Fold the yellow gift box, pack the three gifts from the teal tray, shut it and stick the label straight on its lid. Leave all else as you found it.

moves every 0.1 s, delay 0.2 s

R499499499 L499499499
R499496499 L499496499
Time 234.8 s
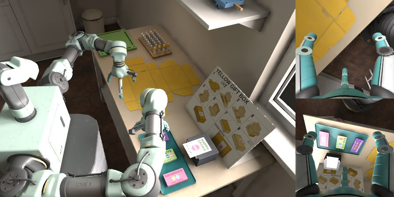C548 R509708380500600500494500600142t500418647i571541647m429541647e499656310 L469727476500600500506500400142t500582647i571459647m429459647e411683513

R499489499e500491502 L499489499e501493500
R499480499e500482501 L499480499e501484500
R499472499e500475501 L498472500e501476500
R498470499e500474501 L498470499e502476500
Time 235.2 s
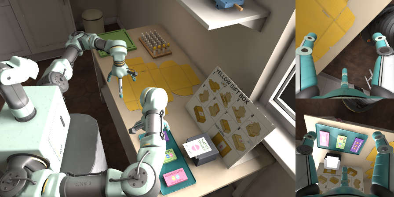C548 R509705380500600500494500600142t500418647i571541647m429541647e499653310 L469724476500600500506500400142t500582647i571459647m429459647e411680513

R499472499e500475502 L499472499e502477500
R499474499e500476502 L499474499e502478500
R499479499e501479501 L499478499e501480500
R499486499e501485501 L499485499e500482500
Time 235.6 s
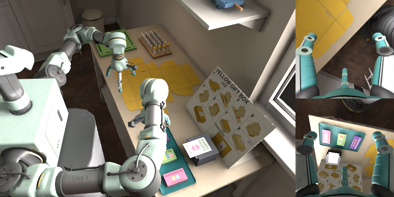C548 R509695380500600500494500600142t500418647i571541647m429541647e499643310 L469713476500600500506500400142t500582647i571459647m429459647e412671513

L499493499e500490500
Le500498500
hold
hold
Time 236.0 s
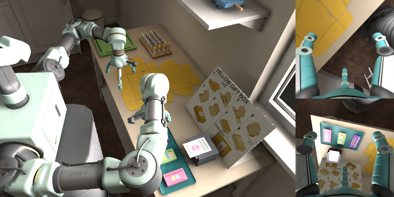C548 R509692380500600500494500600142t500418647i571541647m429541647e499639310 L469710476500600500506500400142t500582647i571459647m429459647e411666513

hold
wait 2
L499499498
L499500496499500500500
L500501493497501499500
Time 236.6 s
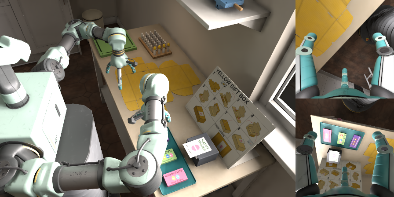C548 R509691380500600500494500600142t500418647i571541647m429541647e499639310 L469710476500600500506500400142t500582647i571459647m429459647e411666513

L501501489495501499500
L501501486494501499500e502503500
L502502483493501499500e503503500
L503502480491501499500e503502500
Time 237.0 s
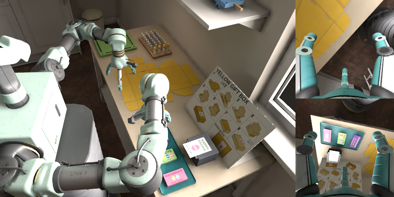C548 R509691380500600500494500600142t500418647i571541647m429541647e499639310 L470711472501600494505494400142t500582647i571459647m429459647e412667513

L503502476489501499500e504504499
L504502473488501499500e505505499
L504501469486500499500e505506499
L504499465484499499500e505506499
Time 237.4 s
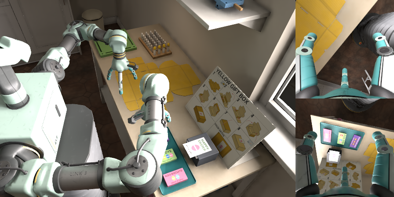C548 R509691380500600500494500600142t500418647i571541647m429541647e499639310 L472712464502598482503482402142t500582647i571459647m429459647e413668513

L504497462482498499500e506506498
L504495459480497500500e506507498
L504492456478495501500e506507498
L504488454476494502500e506507498
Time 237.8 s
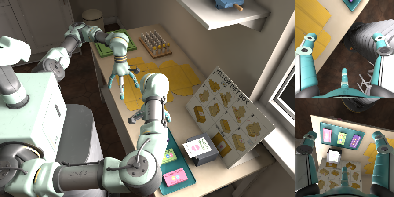C548 R509691380500600500494500600142t500418647i571541647m429541647e499639310 L474712450504592461505461408142t500582647i571459647m429459647e415670512

L505483453474492504500e505506499
L506479452473491506500e508508498
L507475453471489507500e508506497
L510470455470487509500e507506498
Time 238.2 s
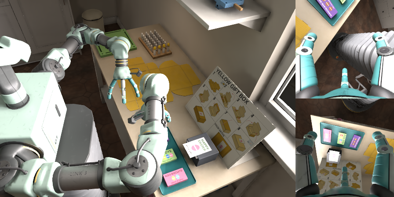C548 R509691380500600500494500600142t500418647i571541647m429541647e499639310 L477706432506575434515434426142t500582647i571459647m429459647e417672512

L512466459470484512500e506507498
L516464463469483514500e508508497
L520463468469482517500e509509497
L525463475469480519500e508508497
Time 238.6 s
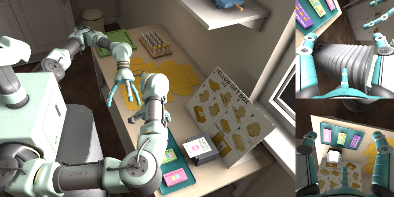C548 R509691380500600500494500600142t500418647i571541647m429541647e499639310 L482694416513546412536415461142t500582647i571459647m429459647e420674511

L530465481469479522500e510508496
L534468488469478524500e509508496
L538474494470477526500e510508496
L542478501472476527500e510507496
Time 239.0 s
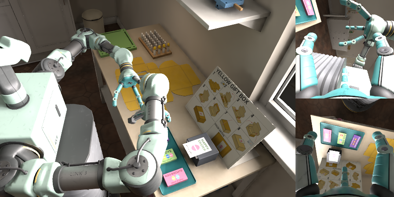C548 R509691380500600500494500600142t500418647i571541647m429541647e499639310 L494681409529514405562422508142t500582647i571459647m429459647e423676510

L545480506474476525500e512505496
L546481511476476522500
L546485515479477521500
L544491517482477521500
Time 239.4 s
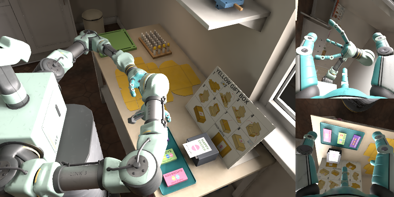C548 R509691380500600500494500600142t500418647i571541647m429541647e499639310 L511673412555495417573455551142t500582647i571459647m429459647e427678508

L542497518485478521500e517500494
L538505518487479522500
L533514517489480523500
L527520516492481524500e517498493
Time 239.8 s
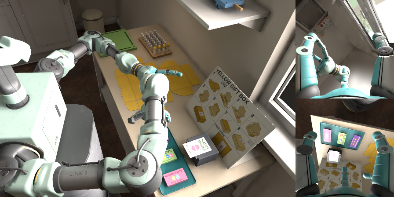C548 R509691380500600500494500600142t500418647i571541647m429541647e499639310 L528672420577497437563488577142t500582647i571459647m429459647e433678507

L521525514494482524500e516498494
L515528513496484525500e516498493
L510530511498485525500e516498493
L505530510500487524500
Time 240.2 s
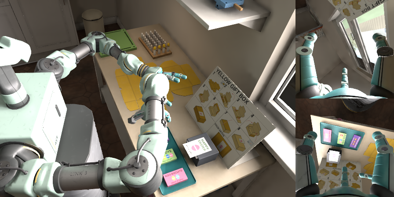C548 R509691380500600500494500600142t500418647i571541647m429541647e499639310 L537681427588517455543513589142t500582647i571459647m429459647e438677505

L499531508501489523500
L494530507502490523500
L491528506504491522500
L488525504505493521500
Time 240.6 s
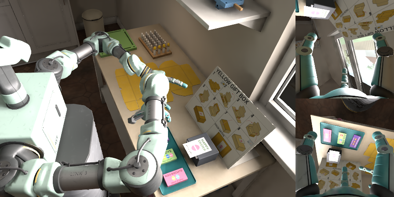C548 R509691380500600500494500600142t500418647i571541647m429541647e499639310 L538694431585543468523524594142t500582647i571459647m429459647e443675503

L486523503505495519500e512496494
L485521503505496518500e511498494
L484518503506496516500e510498495
L484515503506497515500e510496495
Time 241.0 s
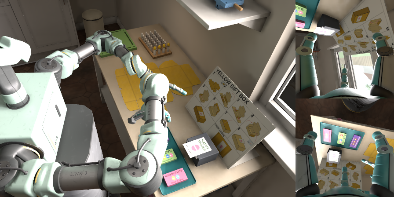C548 R509691380500600500494500600142t500418647i571541647m429541647e499639310 L534703433575562476511524597142t500582647i571459647m429459647e446673502

L484512503506498513500e508496496
L485510502505499512500e508497495
L487507502505499510500e507497496
L488506501504500509500e507499495
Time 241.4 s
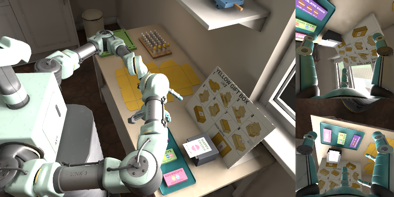C548 R509691380500600500494500600142t500418647i571541647m429541647e499639311 L527710434561578484503518598142t500582647i571459647m429459647e450672500

L490504501504500507500e506499496
L492502500503500506500
L494501500502500504500
L495500500
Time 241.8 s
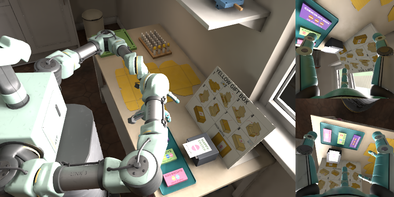C548 R509691380500600500494500600142t500418647i571541647m429541647e499639311 L523713435553584487502514599142t500582647i571459647m429459647e451671499

hold
hold
hold
hold
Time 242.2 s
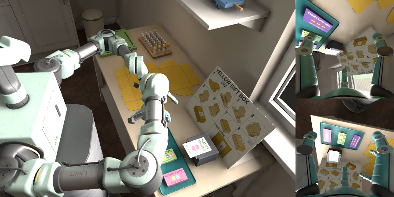C548 R509691380500600500494500600142t500418647i571541647m429541647e499639310 L522713435551585488501513599142t500582647i571459647m429459647e451670499

hold
hold
L498497498
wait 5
R497499500502499501500
R496500503503498502500
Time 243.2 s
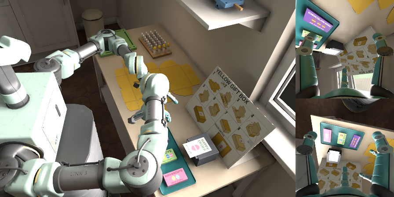C548 R509691380500600500494500600142t500418647i571541647m429541647e499639310 L522713435551585488501513599142t500582647i571459647m429459647e452670499

R494502505505497503500
R492503508507496504500e501508497
R489503511510494505500e501509495
R487502513512493506500e501510493
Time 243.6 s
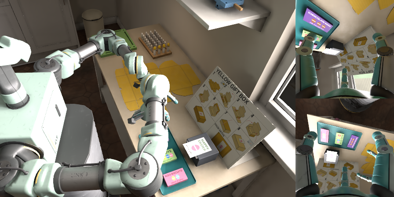C548 R507692382496600505491494599142t500418647i571541647m429541647e500642310 L522713435551585488501513599142t500582647i571459647m429459647e452670499

R485501516515493508500e502516493
R483500518517493509500e502519491
R482498520520493510500e502522491
R481494522522493510500e501522489
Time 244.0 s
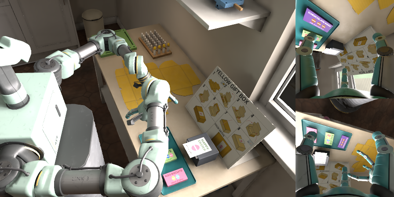C548 R502693388485596522484476596142t500418647i571541647m429541647e500646307 L522713435551585488501513599142t500582647i571459647m429459647e452670499

R480490523525494511500e500523487
R479485524527495512500e500526488
R480478524529497513500e499528486
R483472522531499514500e498528486
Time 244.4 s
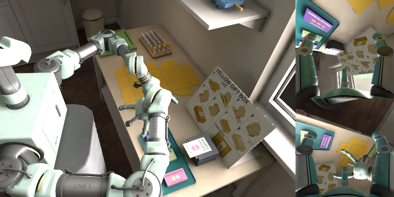C548 R495691397471585543482451585142t500418647i571541647m429541647e500652303 L522713435551585488501513599142t500582647i571459647m429459647e452670499

R487468520532502514500e496531483
R493461517533505515500e495533484
R500455512534508515500e494531484
R508453506534511516500e492532482
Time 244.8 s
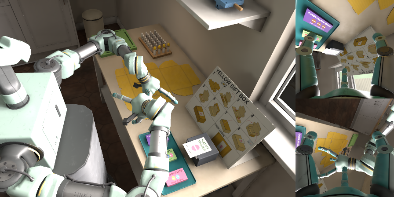C548 R489678407457551574496417555142t500418647i571541647m429541647e499665296 L522713435551585488501513599142t500582647i571459647m429459647e452670499

R517452500533514517500e490533481
R526453493532517518500e488535481
R535456486531520520500e487535483
R544462478528523521500e485535482
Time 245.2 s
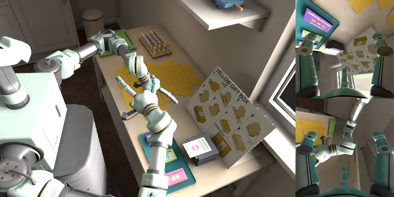C548 R494659409464507593523404516142t500418647i571541647m429541647e496675289 L522713435551585488501513599142t500582647i571459647m429459647e452670499

R551470470525525522500e483534481
R557480463522527522500e482533482
R560492457519528523500e480533482
R561504452516529525500
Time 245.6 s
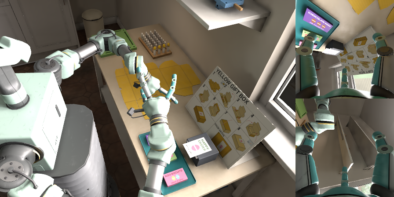C548 R514646400497471596548416475142t500418647i571541647m429541647e491687282 L522713435551585488501513599142t500582647i571459647m429459647e451670499

R559515448512529526500
R555527446508528526500e478525483
R548536444505527525500e478524484
R541544444501526524500e477524485
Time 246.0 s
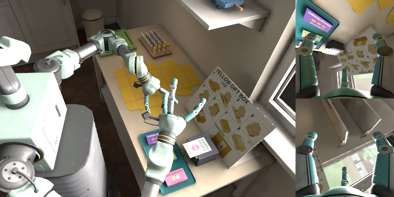C548 R538651382542463583557439444142t500418647i571541647m429541647e483696274 L522713435551585488501513599142t500582647i571459647m429459647e451670499

R533548443498525523500e477520484
R524550445496523523500e478516485
R516553447494521522500e478514485
R509553449493519522500e479512486
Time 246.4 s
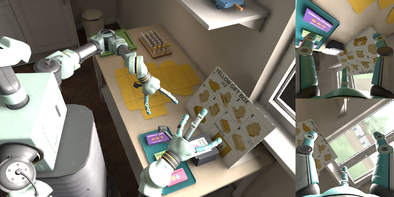C548 R554669361574483565552455428142t500418647i571541647m429541647e475704267 L522713435551585488501513599142t500582647i571459647m429459647e451670499

R502553452492516521500e479511487
R497551455491514520500e480509487
R492548459490512519500e482507488
R489544462490511517500e484505489
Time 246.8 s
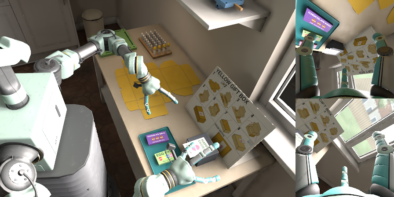C548 R557690343587511547547460422142t500418647i571541647m429541647e466708261 L522713435551585488501513599142t500582647i571459647m429459647e451670499

R486540466490509516500e485505491
R485535469491507515500e486504492
R484531473492505513500e488503493
R484526476492504511500e489502493
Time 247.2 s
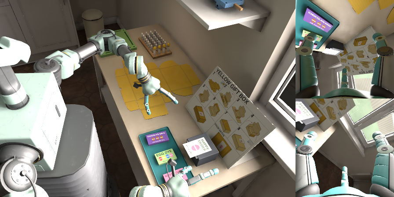C548 R553707329588535534546459421142t500418647i571541647m429541647e460710257 L522713435551585488501513599142t500582647i571459647m429459647e452670499

R486522480493504510500e492502495
R488517484494503509500e495501497
R490513487495502507500e496501498
R492508491497501504500
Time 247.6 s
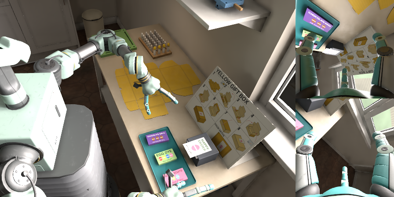C548 R548716321584549526548458423142t500418647i571541647m429541647e456711254 L522713435551585488501513599142t500582647i571459647m429459647e452670499

R494504494498501502500
hold
hold
hold
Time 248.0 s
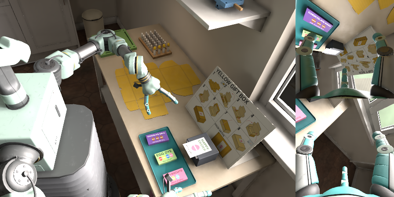C548 R546719318582553523549457424142t500418647i571541647m429541647e455711253 L522713435551585488501513599142t500582647i571459647m429459647e452670499

R499499500
hold
R499499500
hold
R499498500
R498497500
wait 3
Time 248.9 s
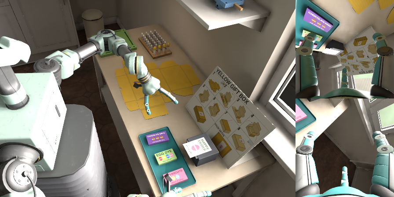C548 R546719318582553523549457424142t500418647i571541647m429541647e455711253 L522713435551585488501513599142t500582647i571459647m429459647e452670499

hold
Lt500485506i493503504m507504504
Lt500453511i479510508m519512508
Lt500422503i459520510m539523510
Lt500405481i450525506m548529506
Lt500427474i462519502m536521502
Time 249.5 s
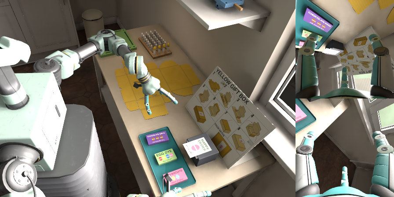C548 R546719318582553523549457424142t500418647i571541647m429541647e455711253 L522713435551585488501513599114t500555656i560464652m439465652e452670499

hold
Li492504499m507504499
Lt500500499i495503497m505503498
Lt500513509i494506487m508504487
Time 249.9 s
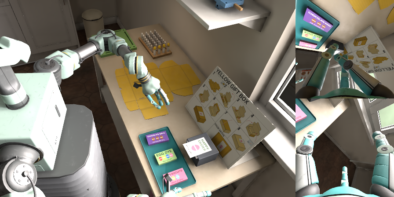C548 R546719318582553523549457424142t500418647i571541647m429541647e455711253 L522713435551585488501513599035t500470633i518485656m479489656e452670499

Lt500525514i496506469m507503469
Lt500528514i503502459m500499458
Lt500517507i508498465m495497468
Lt500512505i503497481m497496481
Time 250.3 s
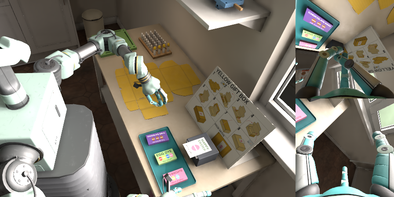C548 R546719318582553523549457424142t500418647i571541647m429541647e455711253 L522713435551585488501513599013t500481639i511494638m490495637e452670499

Lt500507502i503498492m497497495
Li501499497m498498497
Rt500494497i497499499m503499499 Lt500504501m499499496
Rt500481489i492495502m508495502
